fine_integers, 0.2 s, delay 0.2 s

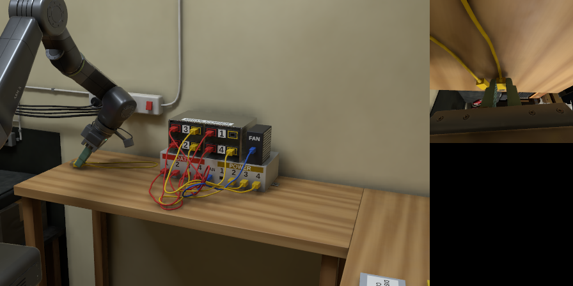R 610 -3 23, -7 57 -82, -99 -12 0, 16. Camera -706 -683 494, 94 19 -27, 20 -98 2
61032,-286,2254,-19982,17738,6299,1600

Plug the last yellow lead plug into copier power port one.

57849,-2474,9491,-18593,18973,5703,0
